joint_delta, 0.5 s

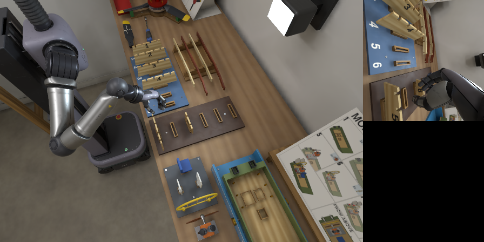R joints 142 124 59 138 -113 -82 -15, 354 -359 118, 12 -36 -93, 92 40 -3, 22, tips 13 22 104, 18 56 105, 3 57 106, -10 57 102. Torso joints 767. Base. Camera 333 -822 843, 12 46 -88, 95 -32 -4

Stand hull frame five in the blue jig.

R479546517504389455626500t500500500i500499500m500500500r500500500 B500500500
